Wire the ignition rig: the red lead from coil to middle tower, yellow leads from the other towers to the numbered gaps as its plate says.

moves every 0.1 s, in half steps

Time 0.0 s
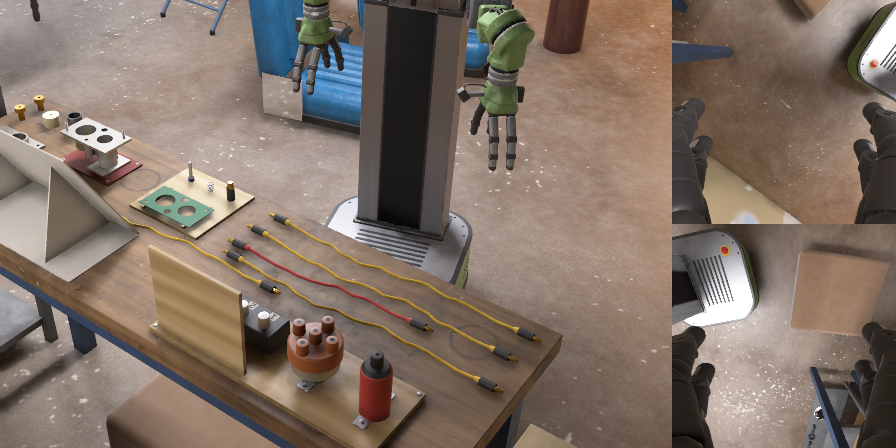C537 R490756739504600494454497411126t518426647i518574647m482574647r482426647e492716816 L582757664497600496486504599126t518574647i518426647m482426647r482574647e585713742

R500500502 L500498502t500499500i500501500m500501500r500499500
R488502495500494506500t500506500i500494500m500494500r500506500 L498496502t500494500i500506500m500506500r500494500
R473508484497484514500t500512500i500489500m500489500r500511500 L494494500498500502500t500488500i500512500m500512500r500488500
R452514468496472524500t500511500i500489500m500489500r500511500 L488492495496500504500t500489500i500511500m500511500r500489500
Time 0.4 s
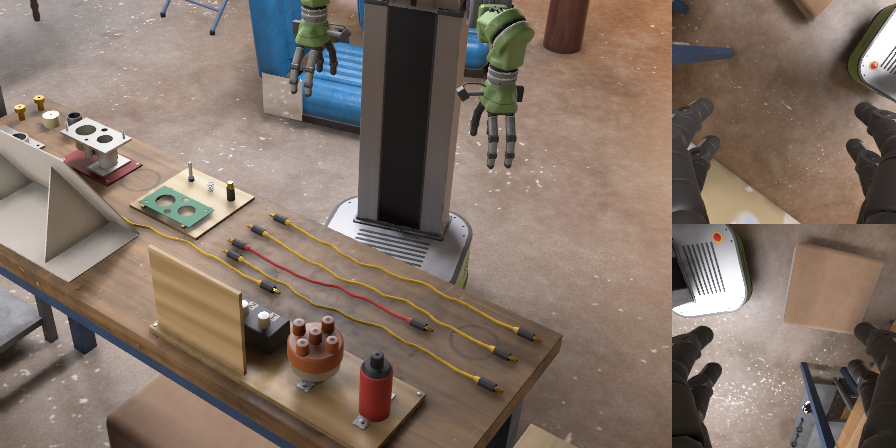C537 R486758736498600493462493408113t518435647i518565647m482565647r482435647e492716815 L581756664496600495485505599113t518565647i518435647m482435647r482565647e585713742

R431518455495462536500t500509499i500490499m500490499r500510499 L485490491496498506500t500491500i500511500m500511500r500489500
R416514444495452544500t500506500i500489500m500489500r500511500 L481488489495498508500t500494500i500511500m500511500r500489500
R406506437498448550500t500505500i500489500m500489500r500511500 L479486490493500510500t500495500i500511500m500511500r500489500
R405496435500446554500t500505500i500488500m500488500r500512500 L479484490493500510500t500495500i500511500m500511500r500489500
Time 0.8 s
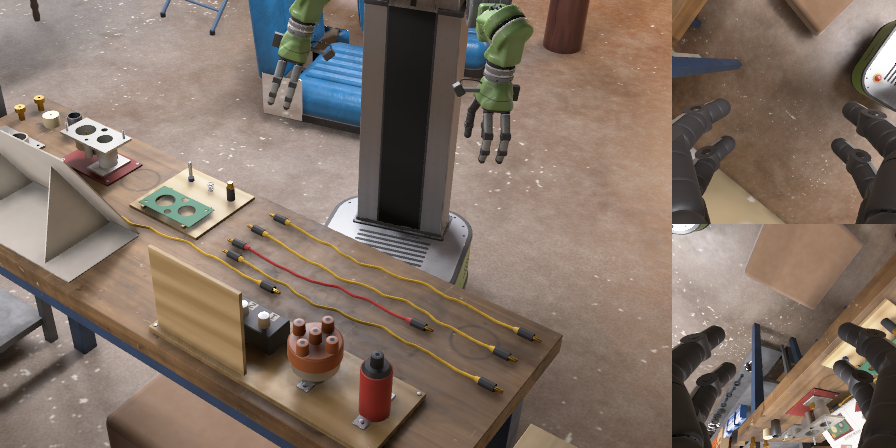C537 R466760723469594486500485401092t518444647i518552647m482552647r482448647e491717808 L577753661490599491484508598091t518556647i518449647m482449647r482551647e585712741

R407486435502446554500t500507500i500489500m500489500r500511500 L481484491493498508500t500493500i500511500m500511500r500489500
R411476435506446557500t500508500i500496500m500496500r500504500 L481482491493498508500t500492500i500504500m500504500r500496500
R415466433508448559500t500508500i500495500m500495500r500505500 L479482490495498510500t500492500i500504500m500504500r500496500
R421458432510450559500t500509500 L479482488495498510500t500491500i500503500m500503500r500496500
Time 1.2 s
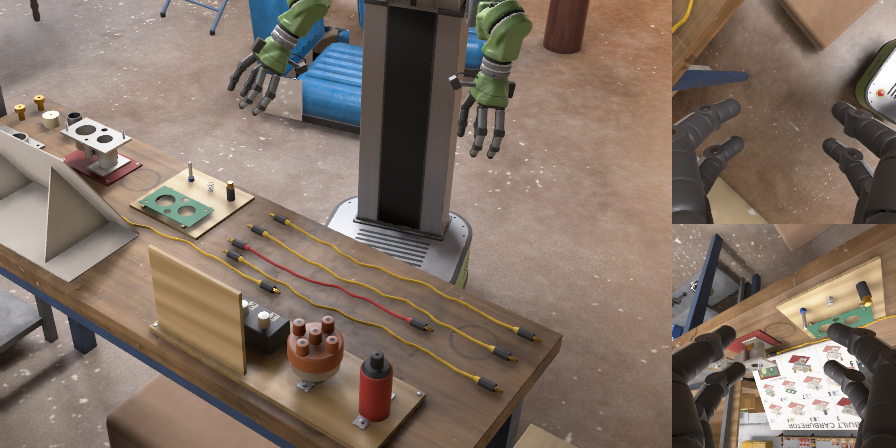C537 R446754708442577473542500409074t518454647i518543647m482543647r482457647e490718801 L572750658484598487482511598074t518546647i518456647m482456647r482544647e584711741

R427452432514452559500t500502500i500491499m500491499r500509499e496498476 L479482488493500508500t500498500i500510499m500510499r500490499
R437446435514454559500t500517498i500470494m500470494r500530494e496496478 L479482490493500508500t500483498i500531494m500531494r500469494
R445440436515454561500t500502500i500501500m500501500r500499500e495500482 L479480490493498510500t500498500i500499500m500499500r500501500
R455436436515454561500t500499500i500509501m500509501r500491501e495502482 L481480491493498510500t500501500i500491501m500491501
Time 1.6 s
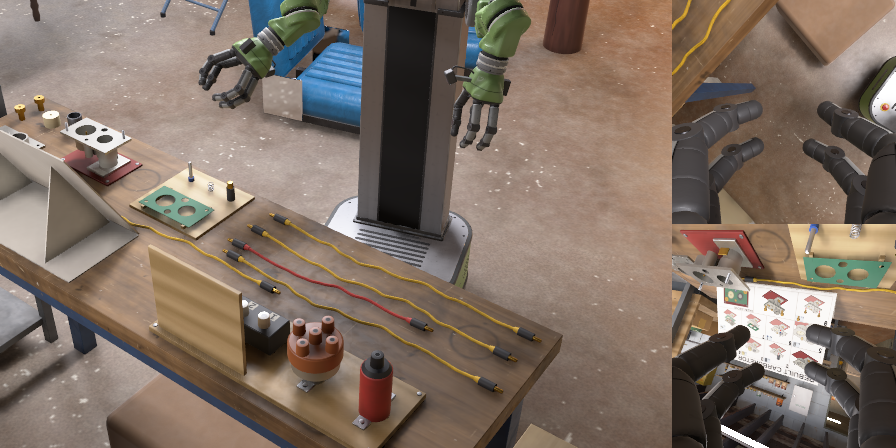C537 R432742692425551458563534430052t518463646i518531646m482531646r482469646e489718796 L568746655478596482481514597052t518537647i518470646m482470646r482530646e584711740

R463432437517456561500 L481480491493498508500
R471432438517458563500 L481480491493500508500
R481434438519460564500 L479478490493500510500
R492434441519460564500 L479478490495498510500
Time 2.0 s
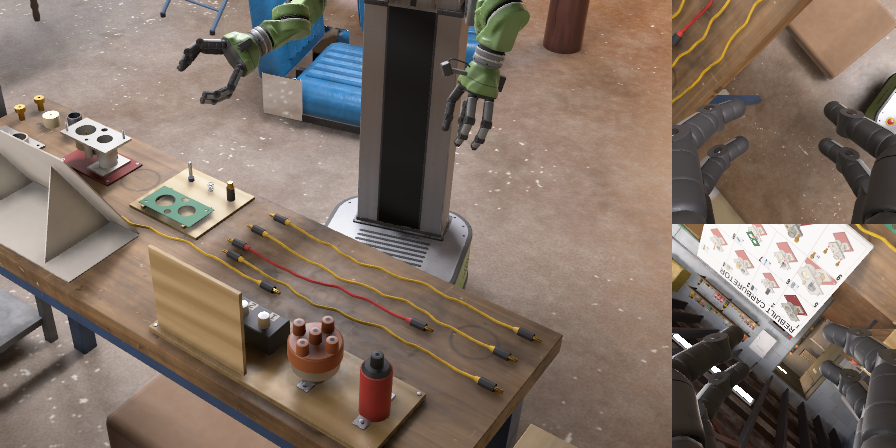C537 R427727678424523440556571457065t518459647i518541646m482541646r482459646e488718792 L563742652472593477479517596065t518541647i518460647m482460647r482541647e584710739

R502436444519460566500 L481478491495498510500i500499500m500499500
R512442447519462566500 L481478493493498510500
R520446449519462564500 L481476493493498510500
R530456454521462564500 L481476493493500508500
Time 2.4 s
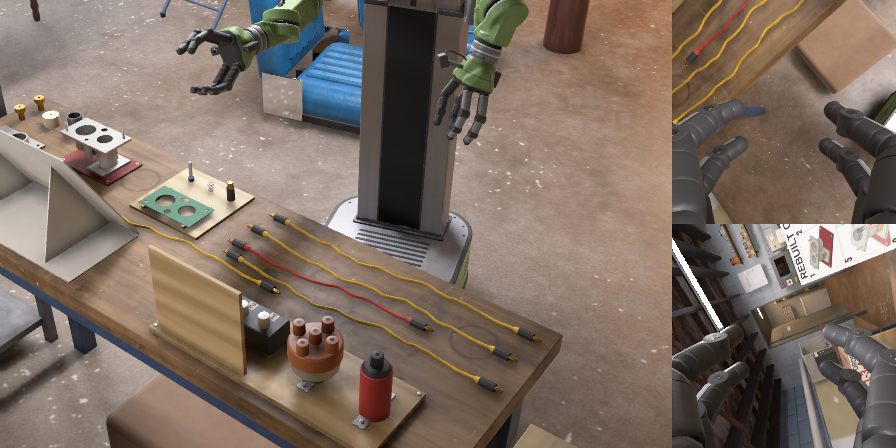C537 R430715665438501422524595482066t518459647i518541646m482541646r482459646e486718790 L559737650466590473476520595066t518541647i518459647m482459647r482541647e583709739

R535464461521462564500 L481476491493500508500
R543474465521460564500 L481476493493498510500
R548484470521460564500 L479474492493498510500
R548492480521462564500 L479472492493498510500
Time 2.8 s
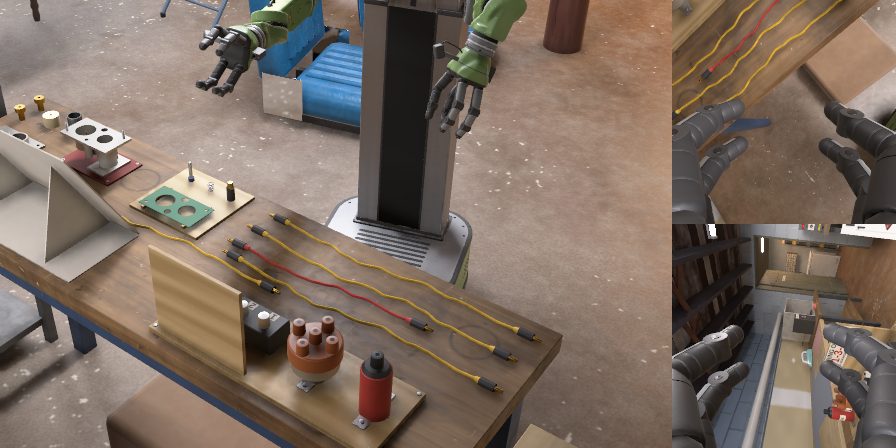C537 R440710657464492407479598499066t518459647i518541646m482541646r482459646e485715790 L554732647461587469474523594066t518541647i518459647m482459647r482541647e583709738

R541494489521464564500 L481472493493498510500
R526494502525466564500 L481472493493500510500
R509490513525468564500 L479470492493500512500
R504492520527468564500e482462503 L479470492493498512500
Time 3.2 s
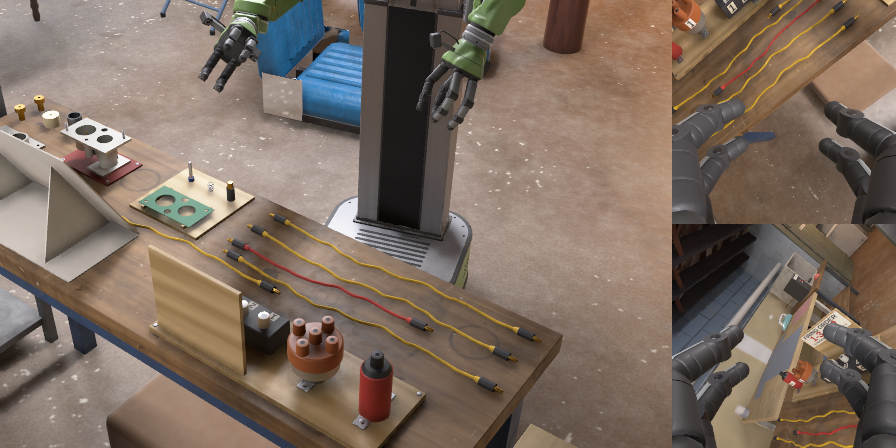C537 R446709657491499400436576505066t518459647i518541646m482541646r482459646e482705790 L549726645455582464471525593066t518541647i518459647m482459647r482541647e582708737

R512498521529468564500e486468501 L481472493493498510500e498498498
R529508518529466562500e490478497 L483472493493498510500e497504490
R545514515530462558500e492488493 L482472495493498510500e499504492
R549514516530460558500e493492487 L484472495493498510500
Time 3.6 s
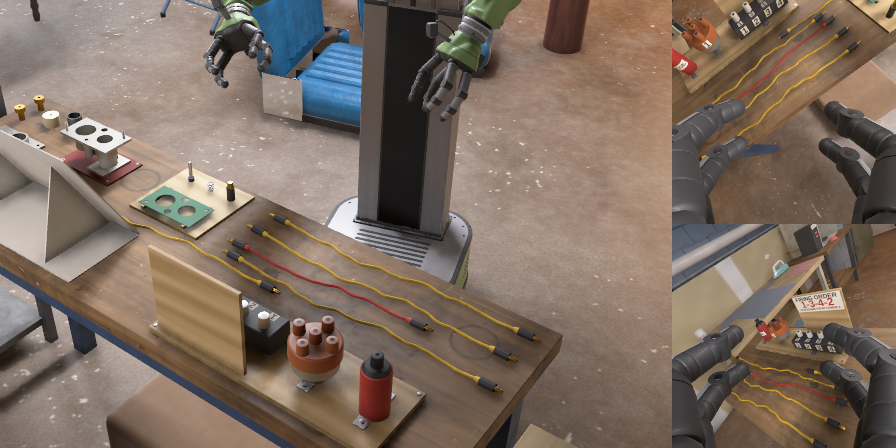C537 R453712660512522403408539497066t518459647i518541646m482541646r482459646e480700791 L545720643450577460468527591066t518541647i518459647m482459647r482541647e582708736

R541508519528462558500e491488483 L484470495493500510500
R532500523528462560500 L484470495495500510500
R524494524528462560500 L484468495495498510500
R518488525526464558500 L486472497493498508500
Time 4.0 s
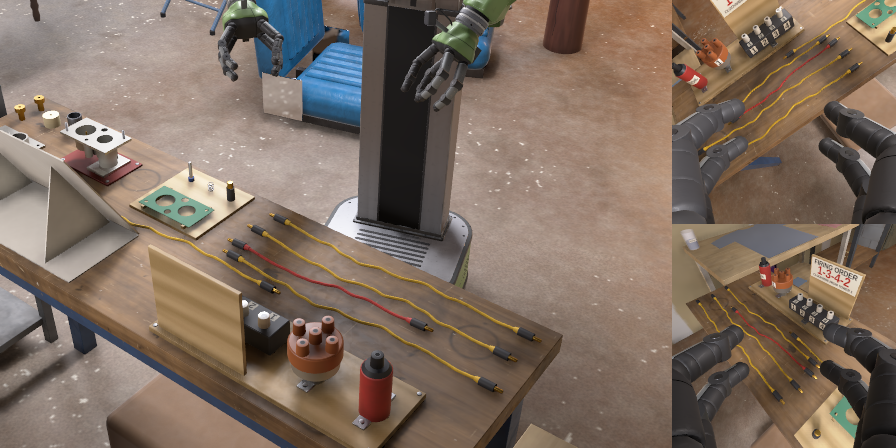C537 R460713665522548415404498474066t518459647i518541646m482541646r482459646e479696788 L541714641445571456465528589066t518541647i518459647m482459647r482541647e581707735

R514484525522466552500 L486476499493498508500
R508480521517472543500 L490480499496500506500
R507482517514478533500 L492482499498500506500
R505486512510484525500 L494486500
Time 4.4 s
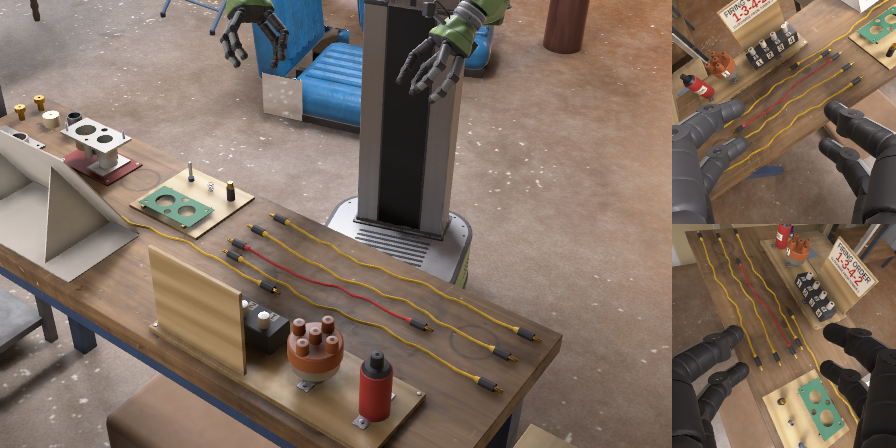C537 R462710669520564426415474455066t518459647i518541646m482541646r482459646e478691784 L539710640442568454464529588066t518541647i518459647m482459647r482541647e581707735

R503490508507490517500 L496492500498500502500
R502494506503494508500
hold
hold
hold
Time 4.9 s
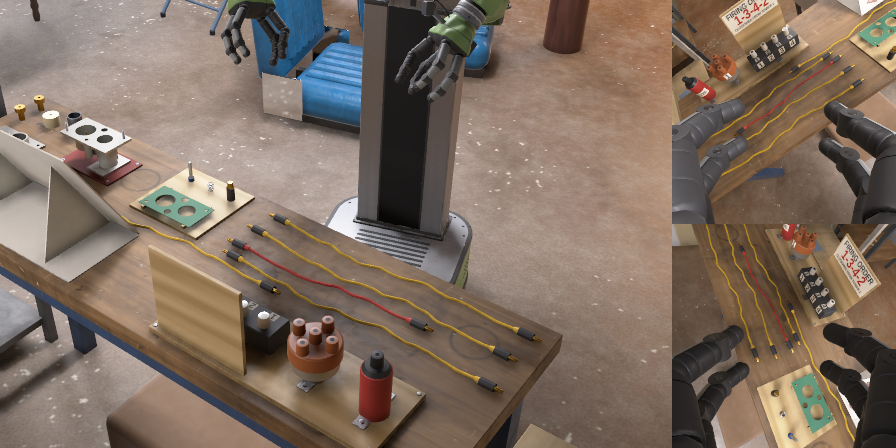C537 R462709670519567428418470451066t518459647i518541646m482541646r482459646e479689783 L539709640442567454464530588066t518541647i518459647m482459647r482541647e581707735

hold
R502498502 L500498504
R502498504 L502496506
hold
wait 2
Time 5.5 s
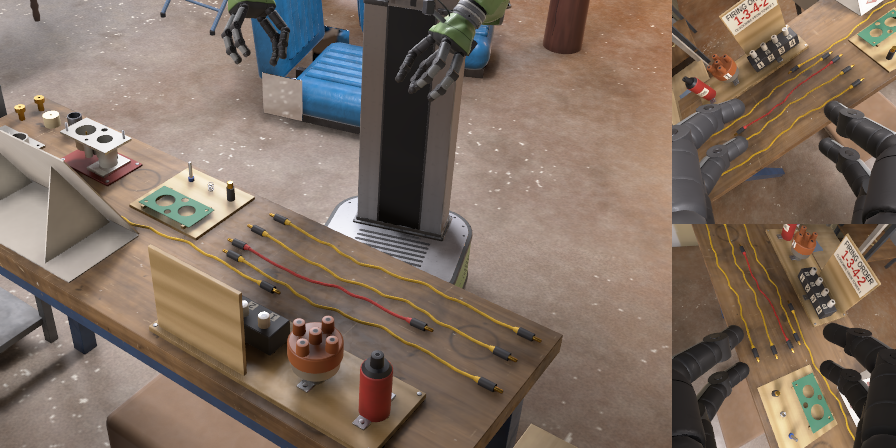C537 R462709670519567428418470451066t518459647i518541646m482541646r482459646e479689784 L539709640442567454464530588066t518541647i518459647m482459647r482541647e581707735

hold
B502504498
B507511496
R504498500 L502500500 B511519493
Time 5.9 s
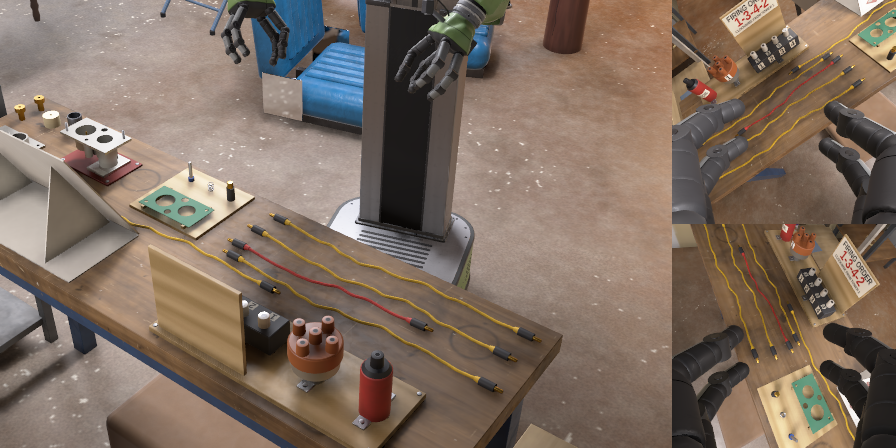C537 R462709669519567428418470452066t518459647i518541646m482541646r482459646e480689782 L538708639442567454465530588066t518541647i518459647m482459647r482541647e582707733

B515525490
B520532487
B524538485
B527544483
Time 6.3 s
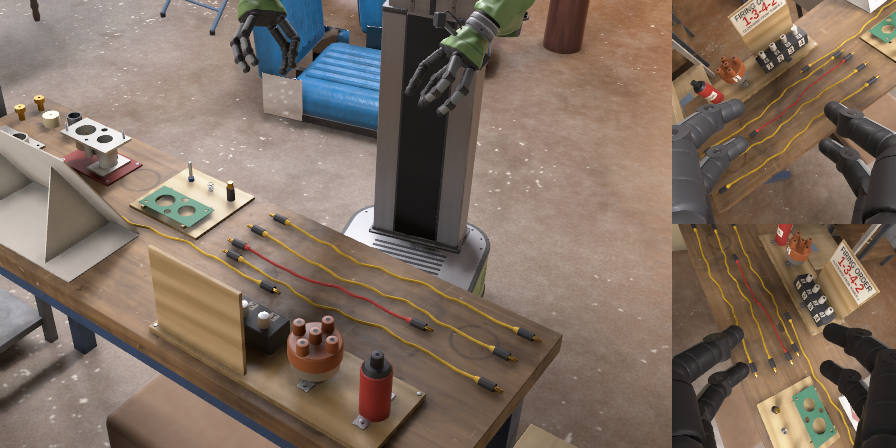C537 R468709658515567427416470455066t518459647i518541646m482541646r482459646e489689772 L543709625440567456468530590066t518541647i518459647m482459647r482541647e589707720

B529548481
B532552480
B534554479
B536557477
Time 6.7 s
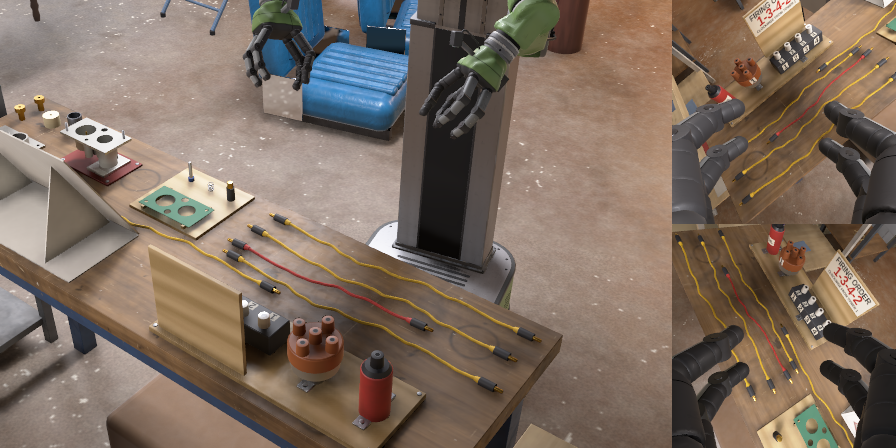C537 R475709643511567426413470460066t518459647i518541646m482541646r482459646e503689756 L548709605437567460474530592066t518541647i518459647m482459647r482541647e599707697

B536559476
B537560476
B537559477
B537559477
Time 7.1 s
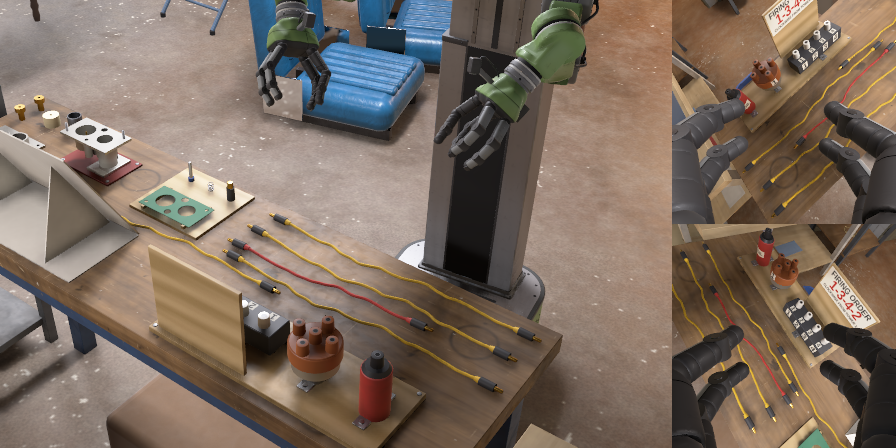C537 R482709624505567426411470466066t518459647i518541646m482541646r482459646e517689735 L552709581435567465480530593066t518541647i518459647m482459647r482541647e610707670

B535557478
B533553479
B531549480
B528545482
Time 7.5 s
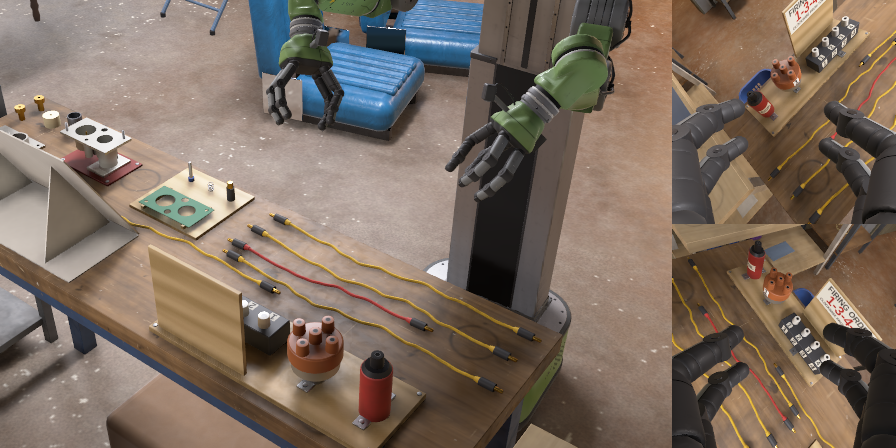C537 R487709607501567426409470472066t518459647i518541646m482541646r482459646e529689716 L554709560432567469486530595066t518541647i518459647m482459647r482541647e617707645

B525541484
B521535486
B517529489
B513522492
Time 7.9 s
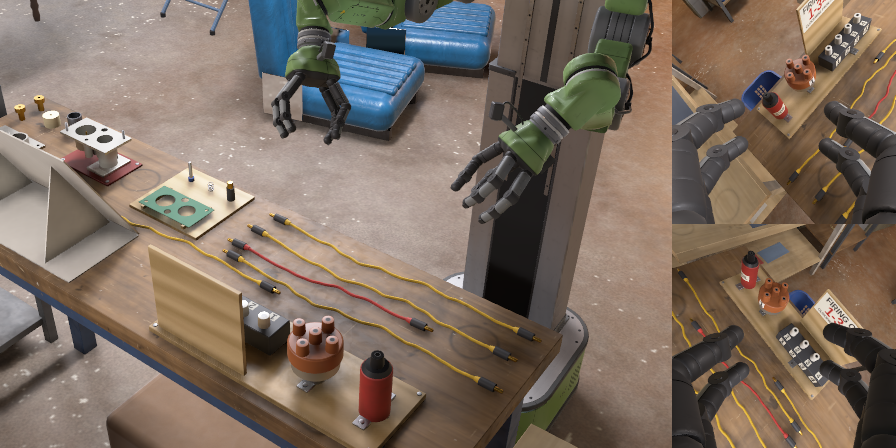C537 R490709596498567426408470476066t518459647i518541646m482541646r482459646e537689703 L555709546431567472490530595066t518541647i518459647m482459647r482541647e622707628

B509514494
B504507497
hold
hold
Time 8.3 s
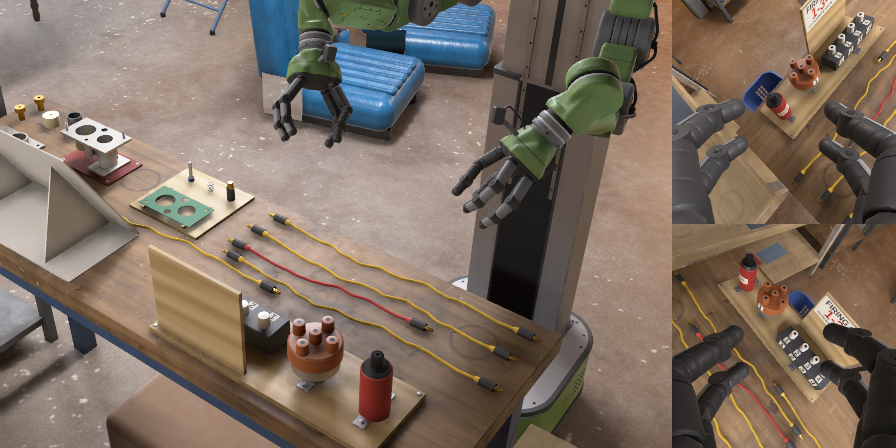C537 R490709595497567426407470476066t518459647i518541646m482541646r482459646e539689699 L555709545431567472491530595066t518541647i518459647m482459647r482541647e623707623

hold
hold
hold
hold
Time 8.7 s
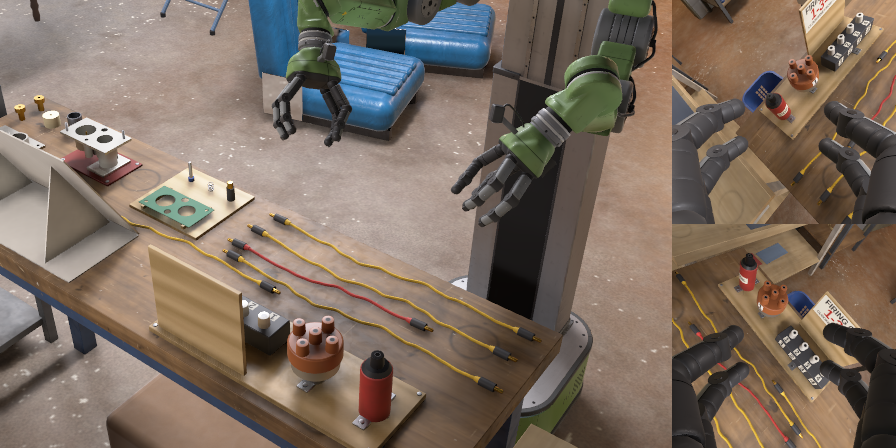C537 R490709595497567426407470476066t518459647i518541646m482541646r482459646e539689699 L555709545431567472491530595066t518541647i518459647m482459647r482541647e623707623

hold
hold
hold
hold
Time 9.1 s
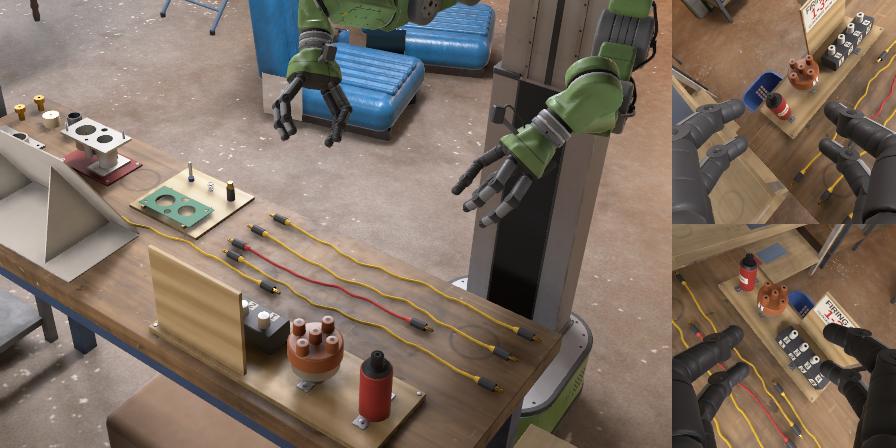C537 R490709595497567426407470476066t518459647i518541646m482541646r482459646e539689699 L555709545431567472491530595066t518541647i518459647m482459647r482541647e623707623

R500506502e498508496 L500506502e498506498
R502520500e498520496 L500520500e498520498
R502532500e498532498 L502532500e498532498
R502542502e498540498 L502542502e500540500
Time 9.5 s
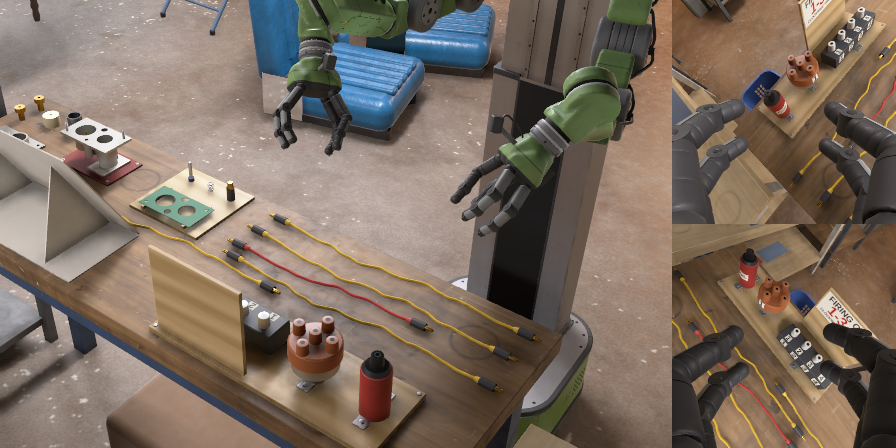C537 R490714595497567426407470476066t518459647i518541646m482541646r482459646e539693699 L555714544431567472491530595066t518541647i518459647m482459647r482541647e623711623

R500550502e500546500 L502550502e500546502
R500550504e498546498 L500548504e500546500
R502542504e498544498 L500542504e498544498
R502542504e498544498 L502540502e498542498
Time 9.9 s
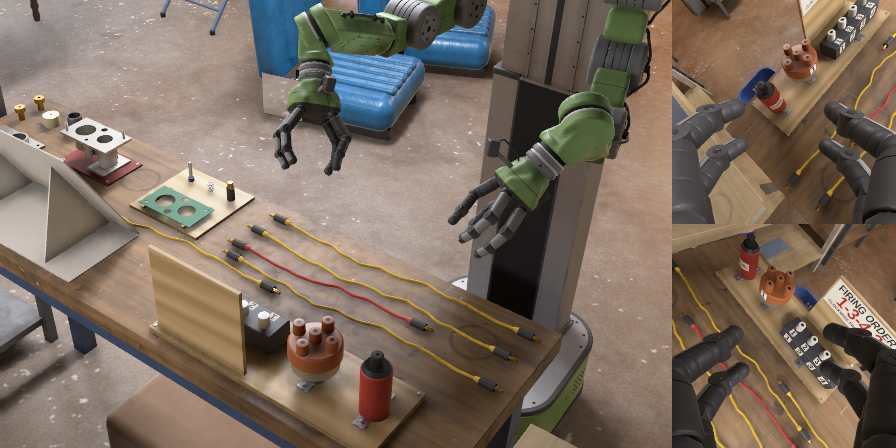C537 R490724595497567426407470477066t518459647i518541646m482541646r482459646e539703699 L555724545431567472491530595066t518541647i518459647m482459647r482541647e623721624

R502542502e498544498 L502542502e498542498
R500540502e498542496 L502540502e498542498
R502542502e498544498 L500542502e498542498
R502540502e498542498 L500540502e498540498
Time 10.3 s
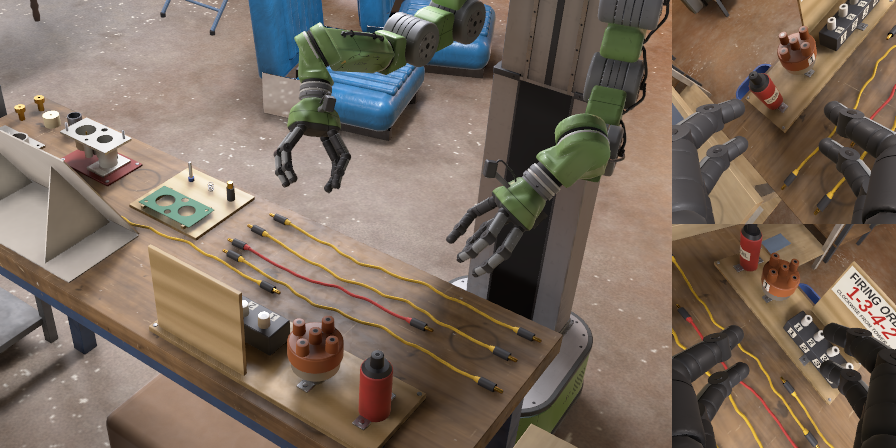C537 R490735595497567426407470476066t518459647i518541646m482541646r482459646e539713699 L555735545431567472491530595066t518541647i518459647m482459647r482541647e623731624

R502540502e498540498 L502538502e498540498
R500538502e498540498 L502536502e498540498
R500538502e498542498 L502538502e498540498
R502536502e498540498 L500538502e498540498
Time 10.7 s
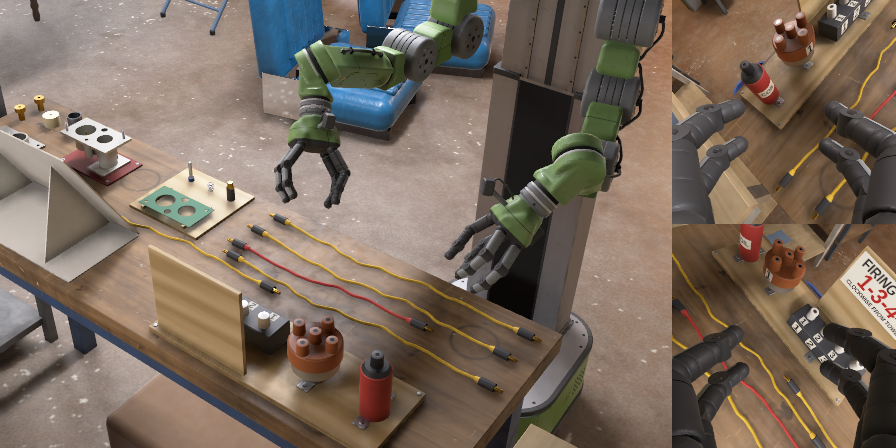C537 R490743595497567426407470477066t518459647i518541646m482541646r482459646e539722699 L555743545431567472491530595066t518541647i518459647m482459647r482541647e623739624

R502532502e498538496 L500532502e498536496
R502518502e496526496 L500518502e496526494
hold
hold
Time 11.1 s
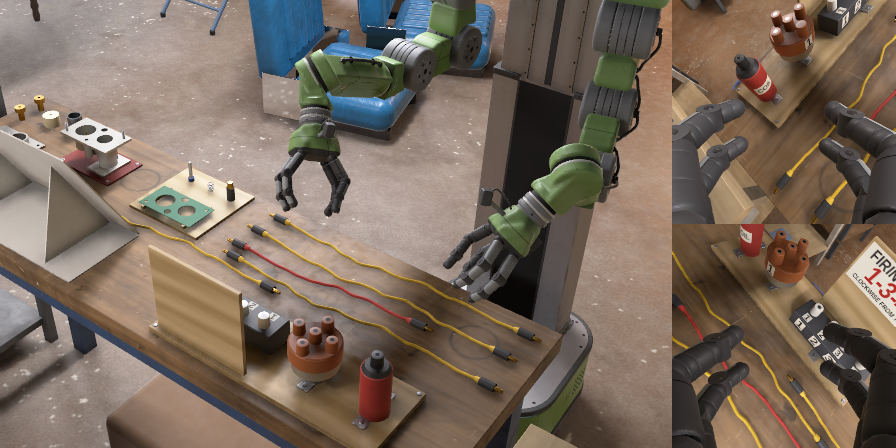C537 R490747595497567426407470476066t518459647i518541646m482541646r482459646e539727699 L555747544431567472491530595066t518541647i518459647m482459647r482541647e623745623

hold
hold
R500502502 L502500502
R497502508502500500500 L506500504
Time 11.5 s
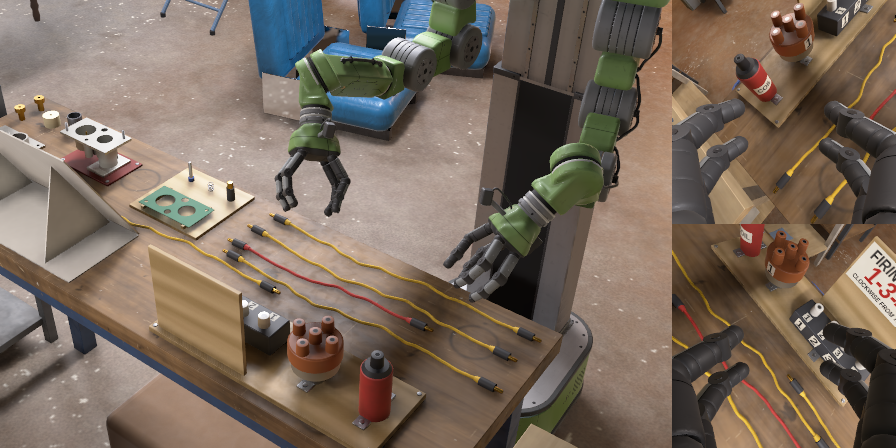C537 R490747595497567426407470476066t518459647i518541646m482541646r482459646e539727699 L555747545431567472491530595066t518541647i518459647m482459647r482541647e623745623

R492500527506496500500e494504506 L517500511
R486502551510492503500e489512507 L530502522e506506504
R478504579518488505500e485514509 L547506536e526516532
R472506600526482506500 L563508545500502498500e531518538
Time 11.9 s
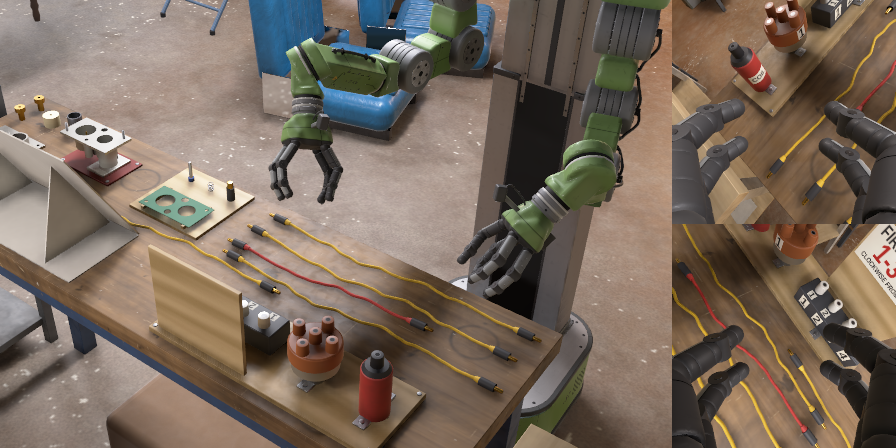C537 R486748608500574433410471467066t518459647i518541646m482541646r482459646e537729701 L563748550431567472491530595066t518541647i518459647m482459647r482541647e626748627

R467512614534478507500 L570512549501508490500
R465518618537476509500 L571518547502516478500
R466522610539474509500 L565522543505526460500
R469524596541474509500 L557524538506536446500
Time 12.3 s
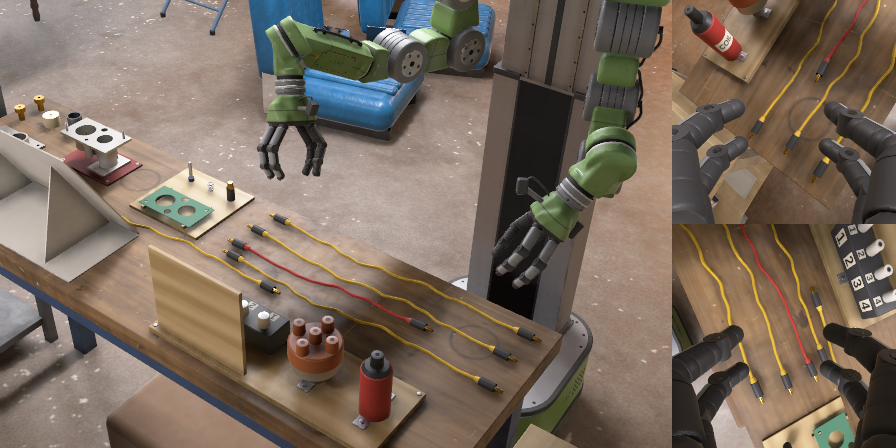C537 R479752633505589455420477444066t518459647i518541646m482541646r482459646e533725704 L578752560444581482511528595066t518541647i518459647m482459647r482541647e631747632

R474526578541474509500e469516482 L544524529507540440500
R481526561537476509500 L534524523507540440500
R487526545535478509500 L525522518506538444500
R494524532533480509500 L517522513506534450500
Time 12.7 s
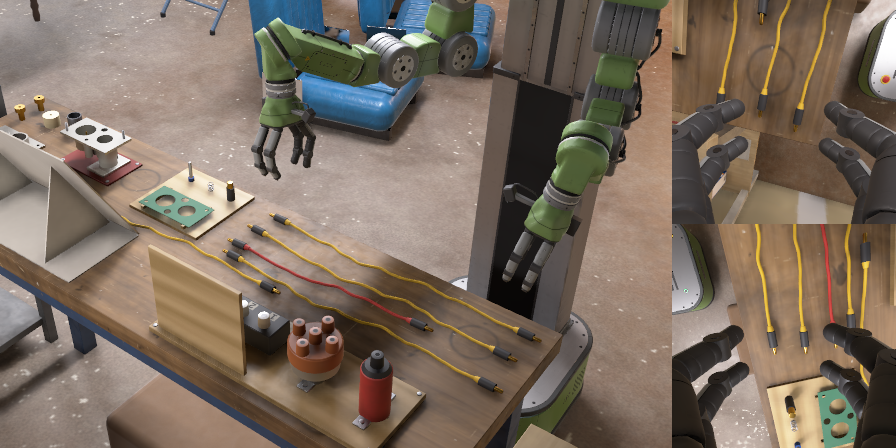C537 R475758644505598479431488429066t518459647i518541646m482541646r482459646e529726701 L585758565474597497543515589066t518541647i518459647m482459647r482541647e626735630

R497522520529482508500 L511522511503526460500
R499520512524484506500 L508520507502518470500
R500514506518488505500 L504516504501512482500
R502510502512494503500 L502510502501506490500
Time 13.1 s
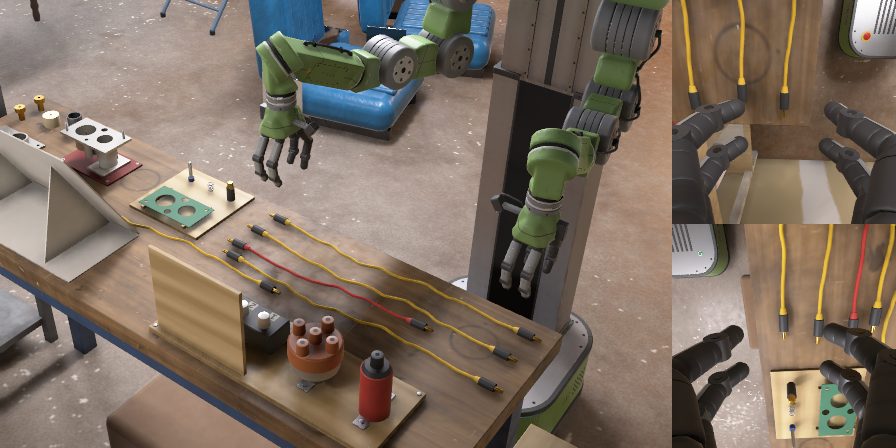C537 R474763647502600498441499419066t518459647i518541646m482541646r482459646e528725697 L587763566498600501559500581066t518541647i518459647m482459647r482541647e621728630

L502504502500502496500e496494500
Le500494500
hold
hold
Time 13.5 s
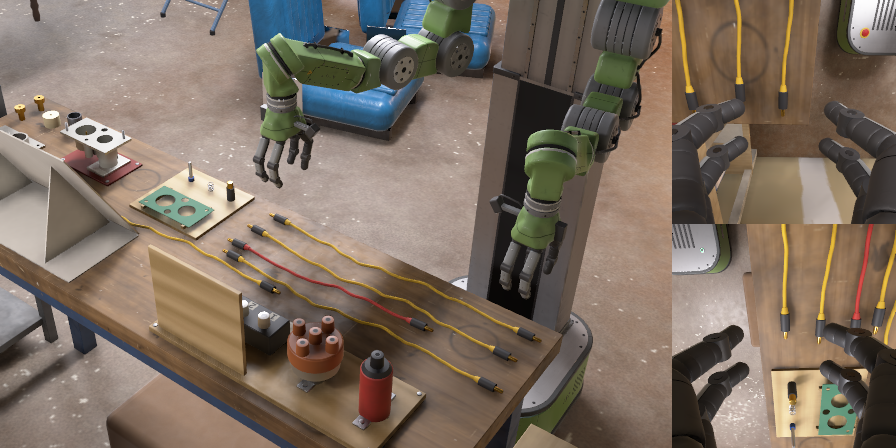C537 R475763648502600499441500419066t518459647i518541646m482541646r482459646e528725697 L587763566499600501559500581066t518541647i518459647m482459647r482541647e621727630

R502508500t500504500i500496500m500496500r500504500 L502508502t500496500i500504500m500504500r500496500
R500520500t500510500i500490500m500490500r500510500 L502520502t500490500i500510500m500510500r500490500
R500530500t500512500i500488500m500488500r500512500e502516500 L504532502t500488500i500512500m500512500r500488500e502520502
R502538500t500512500i500488500m500488500r500512500e504516502 L504540502t500488500i500512500m500512500r500488500e504518506
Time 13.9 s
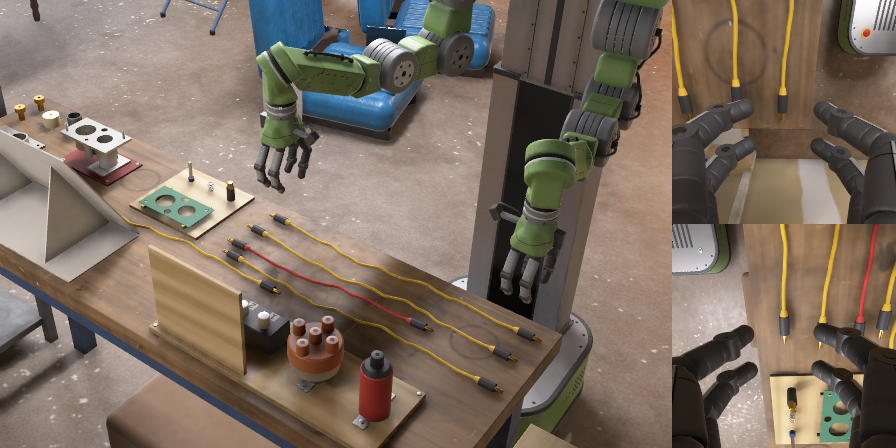C537 R474768647502600499441500419045t518470647i518531647m482531647r482469647e528727697 L587768566499600501559499581045t518530647i518469647m482469647r482531647e621730630

R502546498t500511500i500488500m500488500r500512500e504518502 L504546502t500489500i500512500m500512500r500488500e505520508
R502550498t500510497i500485496m500485496r500514496e502510500 L506548502t500489497i500515496m500515496r500485496e505524508
R502548498t500501500i500499500m500499500r500501500e502500502 L504546502t500498500i500501500m500501500r500499500e506524506
R500540498498498502500t500502500i500498500m500498500r500502500e504496502 L504542502t500498500i500503500m500503500r500497500e504522506
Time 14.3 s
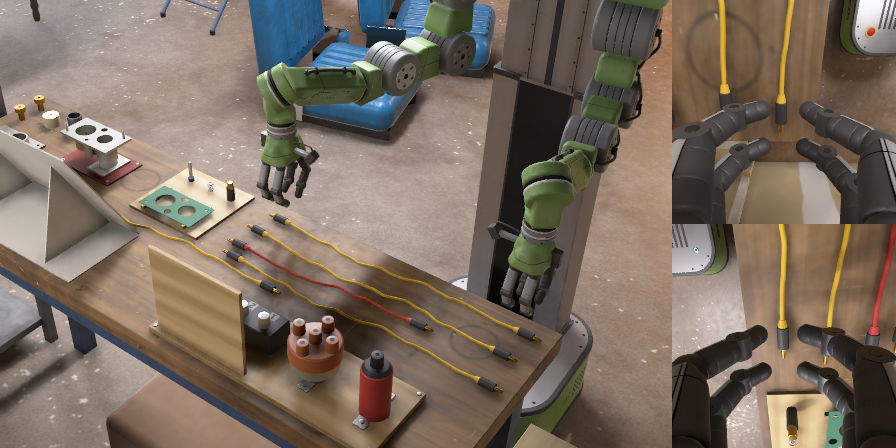C537 R474779647502600499441501419026t518478646i518521645m482521645r482479645e530729698 L588779566499600501559499581025t518521646i518479645m482479645r482521646e623734632

R500532500t500515495i500480493m500480493r500520493 L504534502t500485495i500520493m500520493r500480493
R502526502t500500501i500500501m500500501r500500501 L502524502t500500501i500500501m500500501r500500501
R502516502t500496502r500495502 L502516502t500505502
R502508502 L502510500
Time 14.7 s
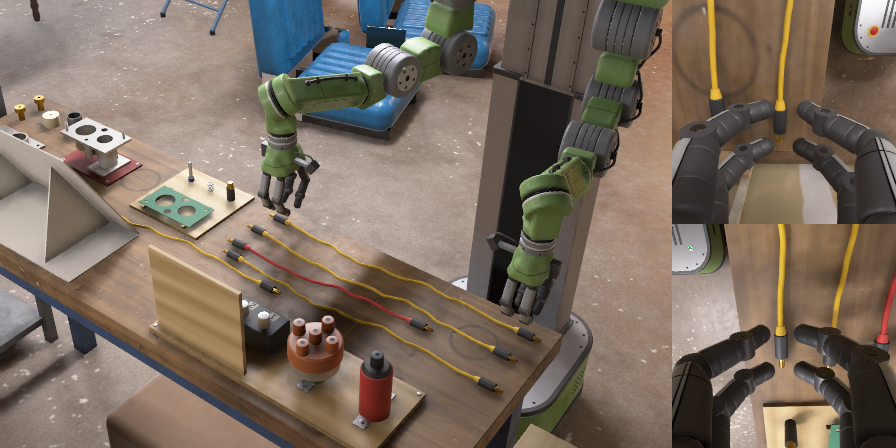C537 R474784646501600499442500419022t518480646i518518646m482518646r482482646e531731699 L588784566499600501559500581022t518519647i518482646m482482646r482518646e623738633

Re493542491
R502500500 Lt500501500
hold
hold
R504518504t500501500i500498500m500498500r500502500 L498518500500500502500t500499500i500501500m500501500r500499500
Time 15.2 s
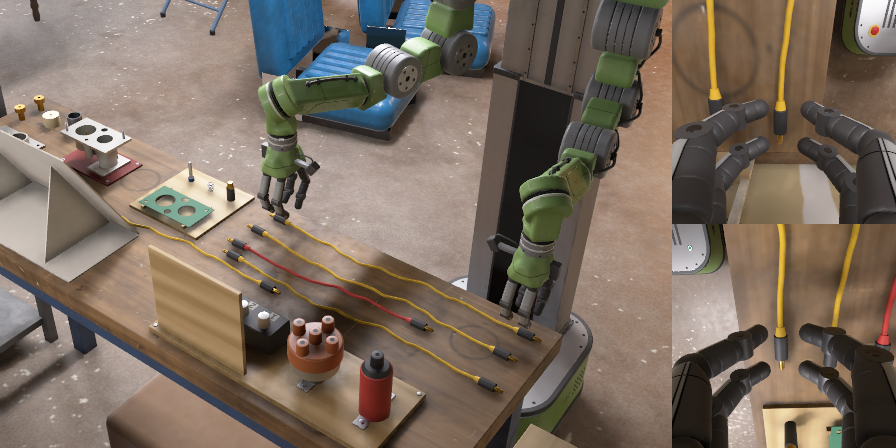C537 R474784646501600498441499419025t518479647i518521647m482521647r482479646e531731699 L588784566499600501559500581026t518521647i518479647m482479647r482521647e623738633

R505536508502500500500t500505498i500493498m500493498r500506498 L494538498t500495498i500507498m500507498r500493498
R504540506t500501500i500498500m500498500r500501500 L496540500t500498500i500502500m500502500r500498500
R502532502t500506498i500492497m500492497r500508498 L498532500498500500500t500494498i500509497m500509497r500491497
R502522502t500500501i500500501m500500501r500499501 L502524502t500500501i500500501m500500501r500499501
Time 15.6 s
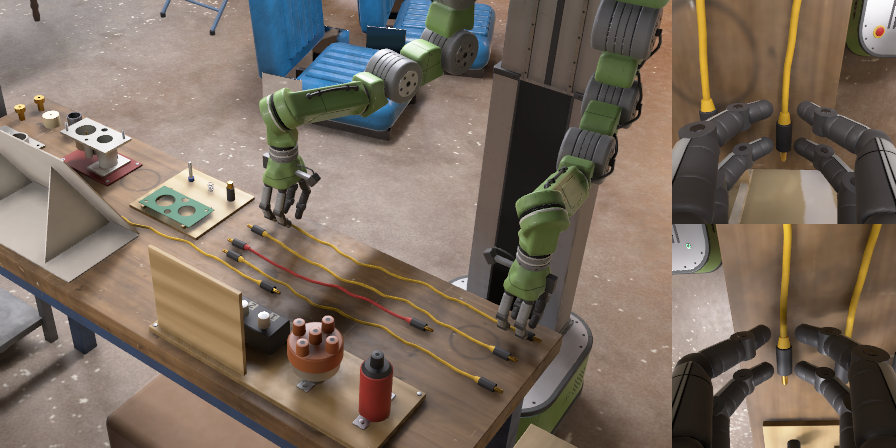C537 R475792647501600499441500419017t518483646i518516646m482516646r482483645e531735699 L587792566498600501559500581017t518517646i518484646m482484646r482516646e623742633

R502514502t500503501i500497501m500497501r500502501 L502514502t500497501i500503501m500503501r500497501
R502506502t500502501r500502501 L502508502t500497501i500502501m500502501r500503501
R502502502t500504500i500496500m500496500 Lt500495500i500504500m500499500r500502500
R502502502t500505500i500495500m500501500r500501500 L500502502t500495500i500505500m500498500
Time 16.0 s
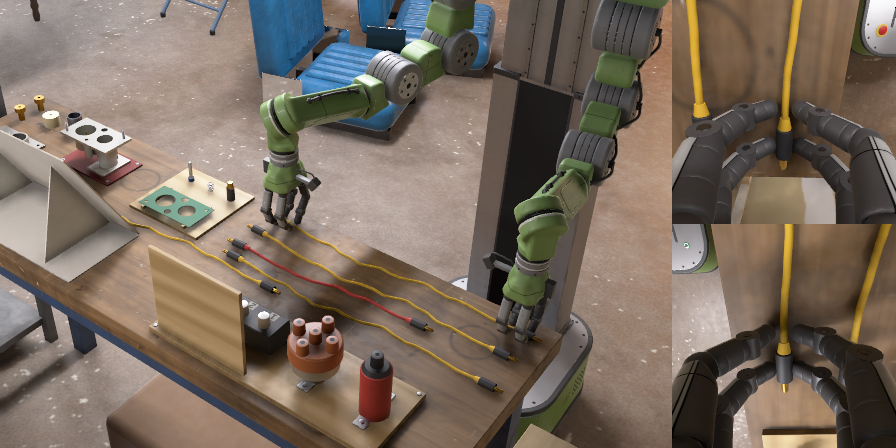C537 R475794647501600499442500419011t518486646i518513646m482515647r482485646e532736699 L587794566498600501559500581010t518513647i518487646m482486646r482516646e623743633

Rt500505500i500495500r500499500 Lt500495500i500504500
Rt500505500i500496500 Lt500495500i500504500
Rt500505500i500495500 L502500502t500495500i500505500
Rt500505500i500495500 Lt500494500
